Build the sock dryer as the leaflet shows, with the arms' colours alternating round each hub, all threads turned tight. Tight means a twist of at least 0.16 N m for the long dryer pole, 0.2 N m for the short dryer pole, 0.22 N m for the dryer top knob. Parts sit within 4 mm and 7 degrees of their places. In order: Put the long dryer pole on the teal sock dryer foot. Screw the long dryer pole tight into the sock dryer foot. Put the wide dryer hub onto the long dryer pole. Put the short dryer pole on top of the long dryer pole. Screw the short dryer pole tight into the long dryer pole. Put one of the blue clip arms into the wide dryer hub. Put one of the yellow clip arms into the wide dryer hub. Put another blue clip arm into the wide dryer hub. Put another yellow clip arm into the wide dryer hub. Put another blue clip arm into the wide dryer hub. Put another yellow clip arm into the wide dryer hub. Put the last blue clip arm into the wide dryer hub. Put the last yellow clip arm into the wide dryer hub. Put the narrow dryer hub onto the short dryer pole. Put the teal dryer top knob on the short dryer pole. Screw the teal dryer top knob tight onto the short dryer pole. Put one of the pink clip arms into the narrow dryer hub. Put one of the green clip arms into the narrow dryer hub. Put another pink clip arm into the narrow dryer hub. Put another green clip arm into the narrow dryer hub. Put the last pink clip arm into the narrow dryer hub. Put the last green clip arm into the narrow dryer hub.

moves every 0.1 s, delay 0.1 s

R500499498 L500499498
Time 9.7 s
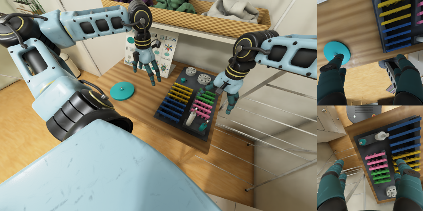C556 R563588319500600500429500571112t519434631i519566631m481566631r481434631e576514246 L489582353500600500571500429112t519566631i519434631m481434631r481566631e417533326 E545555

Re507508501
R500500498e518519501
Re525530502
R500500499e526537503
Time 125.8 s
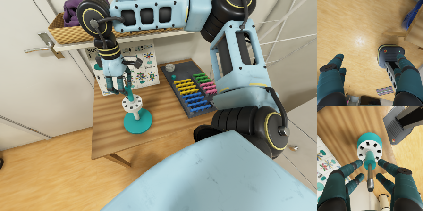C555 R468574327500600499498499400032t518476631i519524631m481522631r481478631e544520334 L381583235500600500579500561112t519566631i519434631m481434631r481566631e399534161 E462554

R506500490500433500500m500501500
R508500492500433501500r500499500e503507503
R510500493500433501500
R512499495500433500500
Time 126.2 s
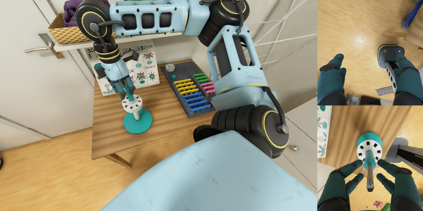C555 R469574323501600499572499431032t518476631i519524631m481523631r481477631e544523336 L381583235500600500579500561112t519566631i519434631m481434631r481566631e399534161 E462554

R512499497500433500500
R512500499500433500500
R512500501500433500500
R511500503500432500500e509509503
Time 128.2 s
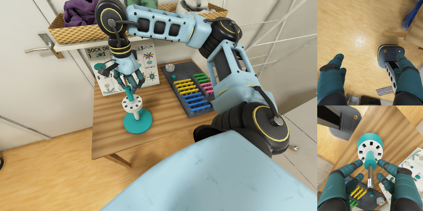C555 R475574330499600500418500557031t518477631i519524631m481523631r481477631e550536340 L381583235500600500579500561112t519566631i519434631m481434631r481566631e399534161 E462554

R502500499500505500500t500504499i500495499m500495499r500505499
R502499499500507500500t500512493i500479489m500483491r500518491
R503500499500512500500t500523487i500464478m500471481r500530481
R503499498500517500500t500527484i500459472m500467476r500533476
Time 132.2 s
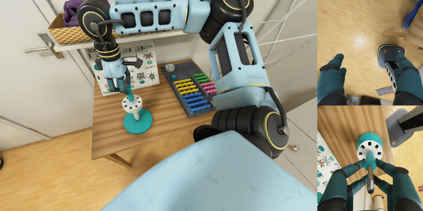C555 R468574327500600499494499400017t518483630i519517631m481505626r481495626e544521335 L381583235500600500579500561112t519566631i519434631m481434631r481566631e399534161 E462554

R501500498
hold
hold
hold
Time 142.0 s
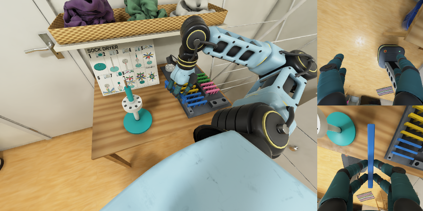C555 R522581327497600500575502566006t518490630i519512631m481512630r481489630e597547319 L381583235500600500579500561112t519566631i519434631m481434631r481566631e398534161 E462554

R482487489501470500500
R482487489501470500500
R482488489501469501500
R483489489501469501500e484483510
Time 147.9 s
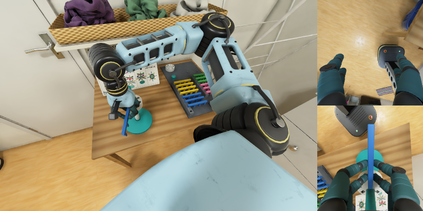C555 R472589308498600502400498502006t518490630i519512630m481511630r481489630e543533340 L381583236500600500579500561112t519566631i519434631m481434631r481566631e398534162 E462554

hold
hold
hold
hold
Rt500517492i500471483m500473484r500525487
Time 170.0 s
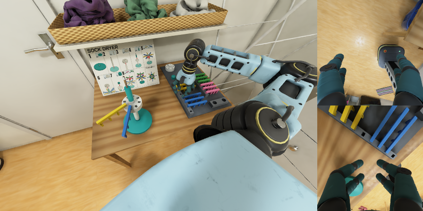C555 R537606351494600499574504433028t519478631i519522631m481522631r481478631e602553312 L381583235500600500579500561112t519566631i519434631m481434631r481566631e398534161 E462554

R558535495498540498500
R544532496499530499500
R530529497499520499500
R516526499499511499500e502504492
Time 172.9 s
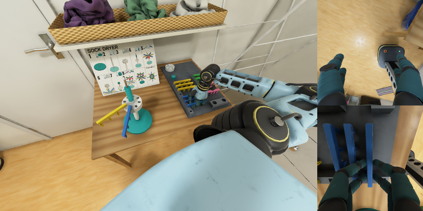C555 R558628349495600498531500405010t519486631i519512631m481513631r481486631e611559294 L381583235500600500579500561112t519566631i519434631m481434631r481566631e398535161 E462554

R492474500501494500500t500525486i500469480m500465478r500535478
R484472500501488500500t500523488m500467479r500533480e497500509
R478472500501483500500t500520489i500471482m500469481r500531481e494499516
R473472500501480500500t500519490i500472483m500470482r500529483e492497521
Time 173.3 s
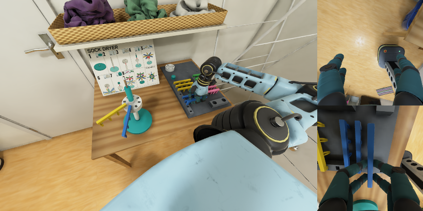C555 R554619349495600499539501408005t519490630i519511630m481510631r481489630e611559294 L381583235500600500579500561112t519566631i519434631m481434631r481566631e398535161 E462554

R470473500501478500500i500473484e490494525
R468473500501477500500t500519491m500471483r500528484
R468474501501477500500
R469475501501477500500t500518491i500474485m500471484
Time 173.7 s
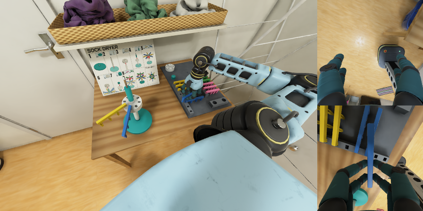C555 R544609349496600499563502422006t519490630i519511630m481511631r481489630e607557302 L381583235500600500579500561112t519566631i519434631m481434631r481566631e398535161 E462554

R469476500501477501500m500472484r500527485
R469476500501476501500i500475485
R469476500501476501500t500517492i500475486m500473485
R469477501501476500500
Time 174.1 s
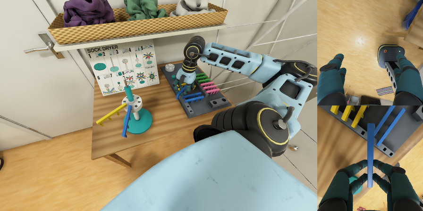C555 R532601350496600499582503443006t519490630i519511630m481511631r481489630e602553312 L381583235500600500579500561112t519566631i519434631m481434631r481566631e398534161 E462554

R469477500501477500500i500476486r500526486
R469478500501477500500
R468478500501477501500
R468479500501477501500
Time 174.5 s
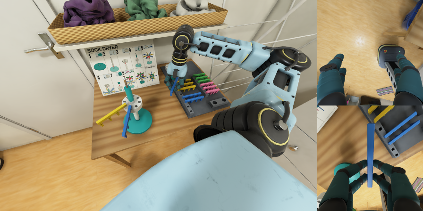C555 R521593350497600499595503470006t519490630i519512630m481511631r481489631e594547321 L381583235500600500579500561112t519566631i519434631m481434631r481566631e398534161 E462554

R468480499501477500500e473480519
R468481499501477500500e471480518
R467481499501477500500
R466483498501477500500
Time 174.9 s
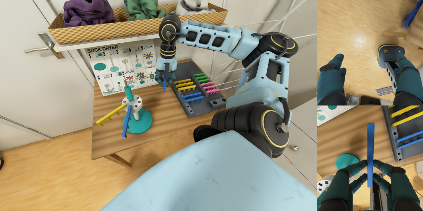C555 R508585350497600499600503502006t519490630i519512630m481511631r481489631e582540330 L381583235500600500579500561112t519566631i519434631m481434631r481566631e398534161 E462554

R466484497501476501500
R465485496501476501500
R465487496501477501500
R464489495501477500500
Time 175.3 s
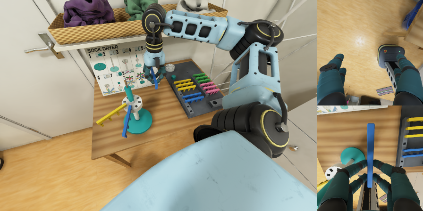C555 R497580350497600500596503528006t519490630i519512630m481511631r481489631e574536334 L381583235500600500579500561112t519566631i519434631m481434631r481566631e398534161 E462554

R463491495501477500500
R461494494501477500500
R460497493501477500500
R459501491501477500500e460491503
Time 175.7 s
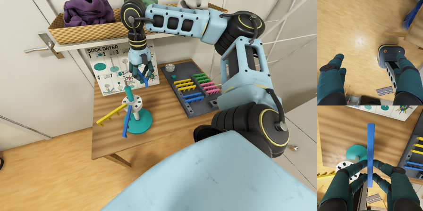C555 R481577348498600500582501557006t519490630i519512630m481511631r481489631e557531338 L381583235500600500579500561112t519566631i519434631m481434631r481566631e398534161 E462554

R459504489501476500500e459495502
R460505487501476500500m500474486e460496500
R462506486501477500500
R466507484501477500500
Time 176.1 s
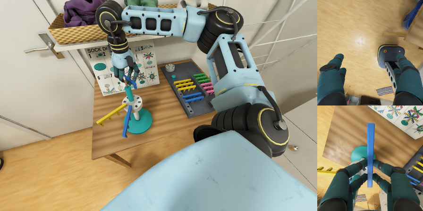C555 R468579345500600500565500576006t519490630i519512630m481511631r481489631e546530338 L381583235500600500579500561112t519566631i519434631m481434631r481566631e399534161 E462554

R470507483501477500500
R476506481501477500500
R481505479501477500500
R488504476500476500500t500516492
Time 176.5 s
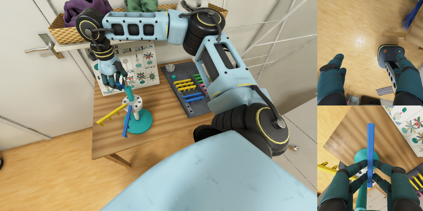C555 R457581339501600501541499591006t519490630i519512630m481511631r481489631e535530337 L381583235500600500579500561112t519566631i519434631m481434631r481566631e399534161 E462554

R494505475500477500500
R499505476500479500500
R500506479500482499500i500475486
R501508484500487499500
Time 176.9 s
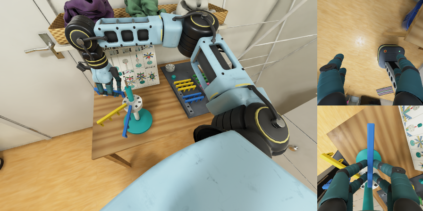C555 R454583330501600502514498599006t519490630i519512630m481511631r481489631e531531337 L381583235500600500579500561112t519566631i519434631m481434631r481566631e399534161 E462554

R501510490500492500500
R501508495
hold
hold
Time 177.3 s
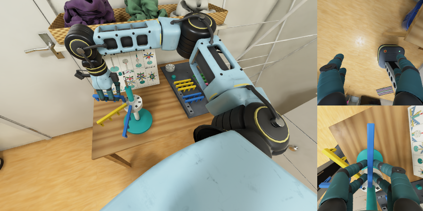C555 R454586327501600502504498600006t519490630i519512630m481511631r481489631e530532337 L381583235500600500579500561112t519566631i519434631m481434631r481566631e399534161 E462554

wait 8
R503499500
hold
hold
hold
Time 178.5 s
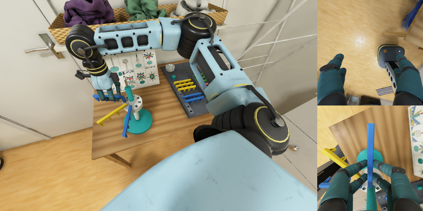C555 R454586327501600502505498600006t519490630i519512630m481511631r481489631e530532337 L381583235500600500579500561112t519566631i519434631m481434631r481566631e399534161 E462554

R501500500
hold
R501500500500499500500
R501500501500498499500
R501501502499498498500
R501502502
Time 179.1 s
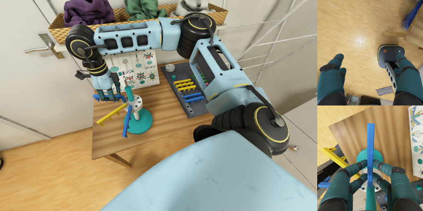C555 R454586327502600502503498600006t519490630i519512630m481511631r481489631e530532337 L381583235500600500579500561112t519566631i519434631m481434631r481566631e399534161 E462554

R501503501500499499500
R501503500
R501503500
R502503500
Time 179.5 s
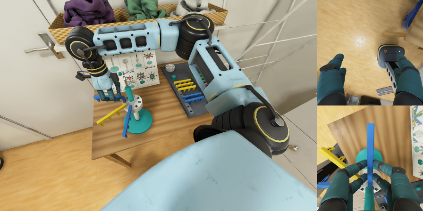C555 R454588327503600502502498600006t519490630i519512630m481511631r481489631e529533337 L381583235500600500579500561112t519566631i519434631m481434631r481566631e399534161 E462554

R502503500500500501500i500475484r500526485
hold
R501502500
R501502500
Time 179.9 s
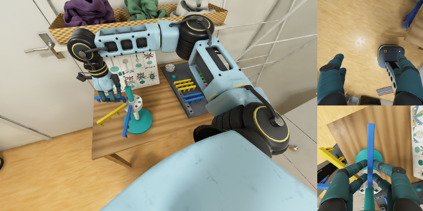C555 R454589327502600502502498600006t519490630i519512630m481511631r481489630e529533337 L381583235500600500579500561112t519566631i519434631m481434631r481566631e399534161 E462554

R501504500t500517492i500473484m500473485r500528484
R501505500m500472485
R502506500
R502506500
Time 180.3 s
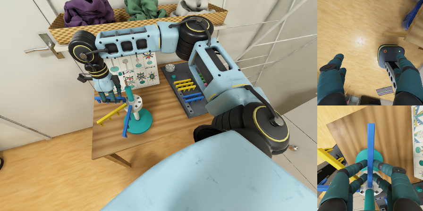C555 R454590328502600501502499600006t519490630i519512630m481511631r481489631e529534337 L381583235500600500579500561112t519566631i519434631m481434631r481566631e399534161 E462554

R502506500
R501506500
R501506500
Rm500473485r500527484
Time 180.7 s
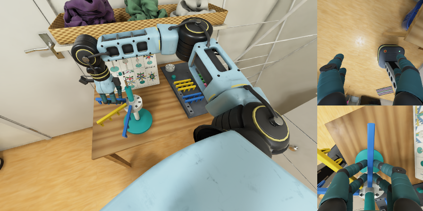C555 R454592327502600501502499600006t519490630i519512630m481511631r481489631e529535337 L381583235500600500579500561112t519566631i519434631m481434631r481566631e399534161 E462554

hold
hold
Rt500508497i500486494m500486494r500514494
Rt500501500i500501500m500499500r500500501
R501499500t500498500i500502500m500502500r500498500
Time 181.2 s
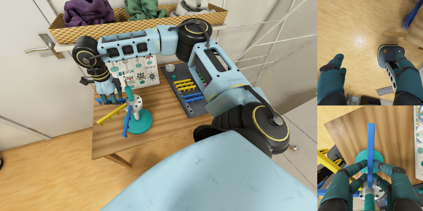C555 R454593328502600501502498600006t519489630i519512630m481511631r481488631e529535337 L381583235500600500579500561112t519566631i519434631m481434631r481566631e399534161 E462554

Rt500496500i500504500m500504500r500496500
Rt500490500i500508500m500511499r500491499
R502497500t500490500i500509500m500511499r500491499
R502489500t500494500i500505500m500507499r500494500e500492498
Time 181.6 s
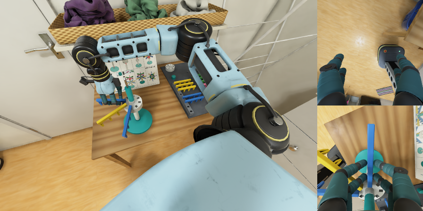C555 R454593327502600501502498600016t519484631i519517630m481516631r481484631e529535337 L381583235500600500579500561112t519566631i519434631m481434631r481566631e399534161 E462554

R502481500500501500500m500502500
R504478505500504500500
R507481512500510500500
R512488525500519501500
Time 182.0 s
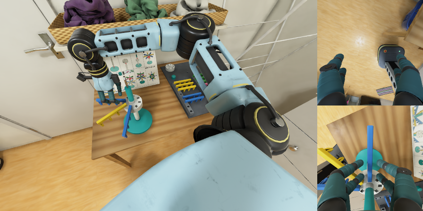C555 R454588328502600502504498600027t519478631i519522631m481522631r481478631e529532337 L381583235500600500579500561112t519566631i519434631m481434631r481566631e399534161 E462554

R519493536500529502500
R530499543500538502500
R541503545500545502500
R552508543499550502500
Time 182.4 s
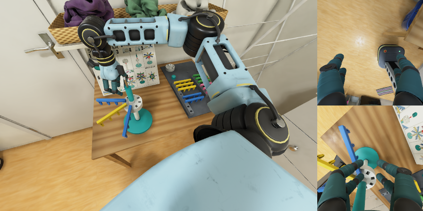C555 R460584339501600501534499594027t519478631i519522631m481522631r481478631e537532338 L381583235500600500579500561112t519566631i519434631m481434631r481566631e399534161 E462554

R560511540499553501500
R565514536499553501500e559508497
R568517533499553500500
R568520530499553500500
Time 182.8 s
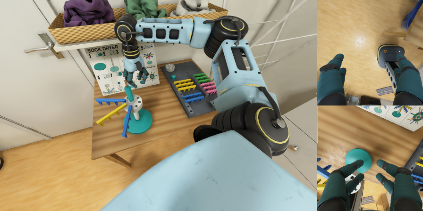C555 R480588354498600499583502555027t519478631i519522631m481522631r481478631e556535339 L381583235500600500579500561112t519566631i519434631m481434631r481566631e399534161 E462554

R567524529499552500500
R566527529499551500500
R566529529499550499500
R566530528498550499500
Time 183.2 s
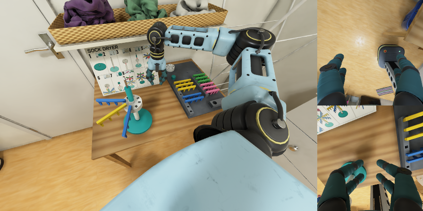C555 R503596364497600499600503493027t519478631i519522631m481522631r481478631e575541334 L381583235500600500579500561112t519566631i519434631m481434631r481566631e398534161 E462554

R566532527498550499500
R565533526498549500500
R563534526498548499500
R557532524499544499500
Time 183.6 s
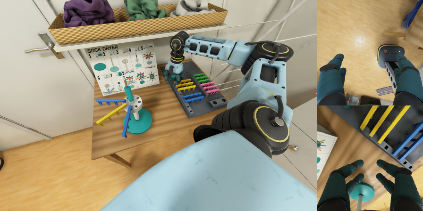C555 R527608374496600498577502437027t519478631i519522631m481522631r481478631e588547327 L381583235500600500579500561112t519566631i519434631m481434631r481566631e398534161 E462554

R549529521499538499500
R537524515500528499500
R525521509500519499500
R513520504
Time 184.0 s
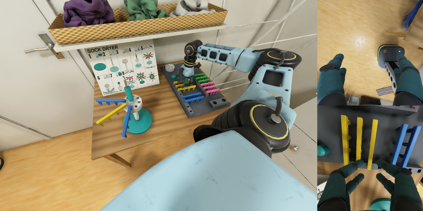C555 R546620382495600498536500407027t519478631i519522631m481522631r481478631e593550322 L381583235500600500579500561112t519566631i519434631m481434631r481566631e398534161 E462554

R505519501500504500500
R501513500
hold
hold
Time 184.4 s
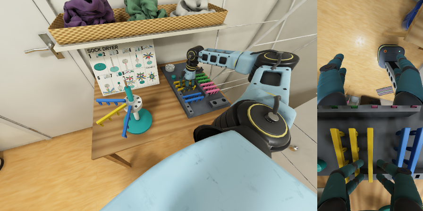C555 R548625383495600498530499405027t519478631i519522631m481522631r481478631e592551323 L381583235500600500579500561112t519566631i519434631m481434631r481566631e398534161 E462554

hold
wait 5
R499500499
hold
hold
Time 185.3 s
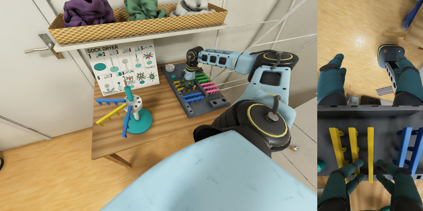C555 R548626383495600498530500405027t519478631i519522631m481522631r481478631e592551323 L381583235500600500579500561112t519566631i519434631m481434631r481566631e398534161 E462554

R500499499
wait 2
R500503498t500504500i500496500m500495500r500505500
R500507498
R500510498t500504500m500495500
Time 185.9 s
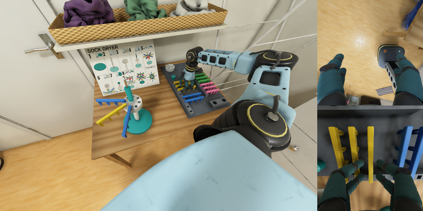C555 R548627383495600498530500405024t519480631i519520631m481520631r481480631e592551323 L381583235500600500579500561112t519566631i519434631m481434631r481566631e398534161 E462554

R501510499t500504500i500496500m500495500r500505500
Rt500504500m500495500
Rt500504500i500496500m500495500r500504500
R500500499t500504500i500496500m500495500r500504500
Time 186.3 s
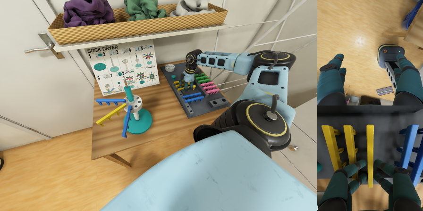C555 R548630383495600498530500405014t519486631i519516630m481514631r481486631e592551324 L381583235500600500579500561112t519566631i519434631m481434631r481566631e398534161 E462554

R500499499t500504500m500496500r500504500
R500492499t500499500i500496500m500500499r500499500
R500485499t499500500i500500501m500498499r500501500
R498479498500498500500t500510495i500485493m500482491r500517492
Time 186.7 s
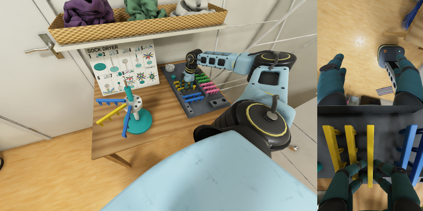C555 R548627383495600498530500405011t518486631i519513631m481513631r481486631e592551323 L381583235500600500579500561112t519566631i519434631m481434631r481566631e398534161 E462554

R494477496501495500500t500521489i500472483m500469482r500531482
R488476493501490500500t500524486i500466477m500464476r500536476
R483476491501485499500t500523488
R477476489501481499500t500522488
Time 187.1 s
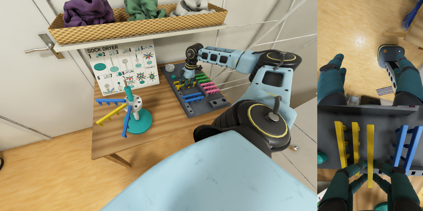C555 R545620382496600499537501407005t518490629i519511630m481511630r481489630e593550322 L381583235500600500579500561112t519566631i519434631m481434631r481566631e398534161 E462554

R474476487501479500500
R472476486500477500500r500534477
R472476485500477500500
R470477485500477499500e489491509 Le500500500
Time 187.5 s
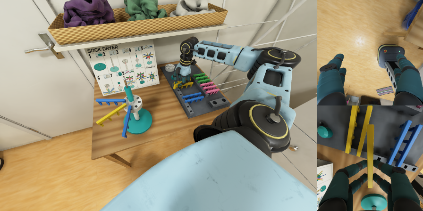C555 R535611377497600499563501423005t518490629i519511630m481511630r481489630e591549324 L381583235500600500579500561112t519566631i519434631m481434631r481566631e398534161 E462554

R468478485501477500500e486489510
R467479485501477500500
R466480484501477500500
R465480484500477500500
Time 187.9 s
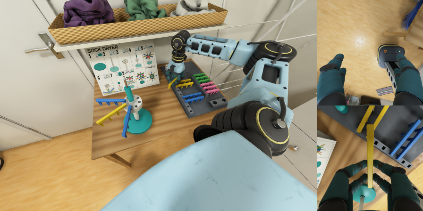C555 R524604372498600499581501441005t518490629i519511630m481511630r481489630e588546327 L381583235500600500579500561112t519566631i519434631m481434631r481566631e398534161 E462554

R464480484500476500500
R462481484500476500500
R461482483500477500500
R460482483500477500500
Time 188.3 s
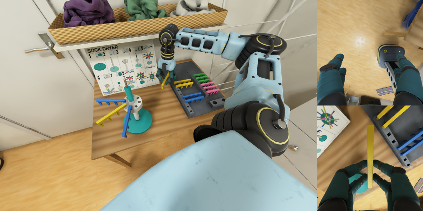C555 R511597367499600499594501467005t518490629i519511630m481511630r481489630e581543331 L381583235500600500579500561112t519566631i519434631m481434631r481566631e398534161 E462554

R460482483500477500500
R460483483501477500500
R460484482501477500500e467486509
R461485481500477500500
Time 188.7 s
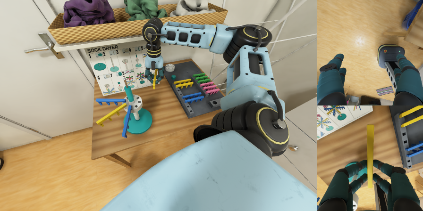C555 R496591361500600499600500495005t518490629i519511630m481511630r481489630e570539336 L381583235500600500579500561112t519566631i519434631m481434631r481566631e398534161 E462554

R461486481500477500500
R462487480500477500500
R463489479500477500500
R464491478500477500500
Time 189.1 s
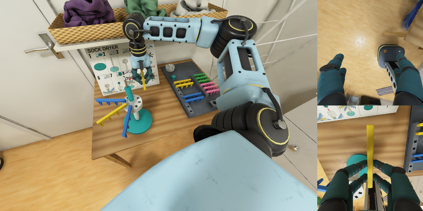C555 R481586354501600500596499527005t518490629i519511630m481511630r481489630e555534339 L381583235500600500579500561112t519566631i519434631m481434631r481566631e399534161 E462554

R465493476500477500500
R465495476500477500500
R467497475500477500500
R471498478500480500500t500521489m500466477
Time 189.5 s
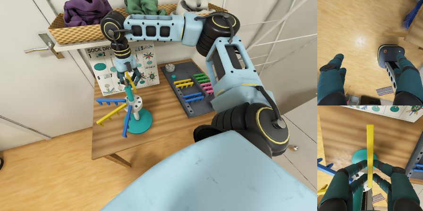C555 R468584346502600500585498553005t518490629i519511630m481511630r481489630e543532339 L381583235500600500579500561112t519566631i519434631m481434631r481566631e399534161 E462554

R476500481500483500500e474496496
R484505486500488500500
R491508491500493500500
R496506496
